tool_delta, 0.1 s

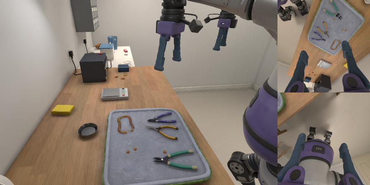R 401 183 807, 0 100 0, 63 0 78, 100. L 95 163 500, 0 100 0, -62 0 -78, 100. Camera 465, 0 48 88, 100 1 0

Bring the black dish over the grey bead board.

L500500500500500500460
